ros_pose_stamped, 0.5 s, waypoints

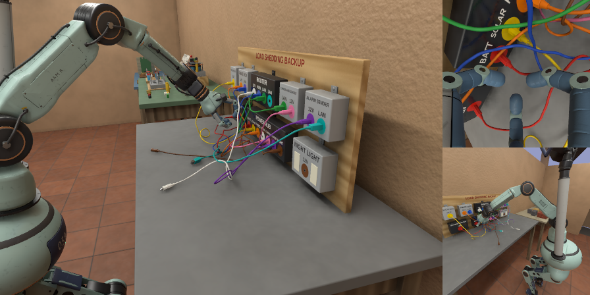R 624 319 96, 69 -1 -73, -73 2 -69, 29, tips 0 -24 133, 19 12 133, -19 10 132. Base. Camera 315 -786 424, 22 91 -35, 97 -25 -4
pose: {position: {x: 0.6236, y: 0.3193, z: 0.0956}, orientation: {x: -0.651, y: 0.664, z: -0.262, w: 0.259}}
gripper: {position: 0.0292}
thumb: {thumb_x: 0.0000, thumb_y: -0.0241, thumb_z: 0.1328}
index: {index_x: 0.0190, index_y: 0.0115, index_z: 0.1326}
middle: {middle_x: -0.0187, middle_y: 0.0105, middle_z: 0.1324}
base: {forward: 0.0000, left: 0.0000, turn_left: 0.000}

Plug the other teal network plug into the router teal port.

pose: {position: {x: 0.5726, y: 0.3177, z: 0.1474}, orientation: {x: -0.665, y: 0.645, z: -0.262, w: 0.271}}
gripper: {position: 0.0269}
thumb: {thumb_x: 0.0000, thumb_y: -0.0219, thumb_z: 0.1327}
index: {index_x: 0.0187, index_y: 0.0115, index_z: 0.1326}
middle: {middle_x: -0.0192, middle_y: 0.0110, middle_z: 0.1327}
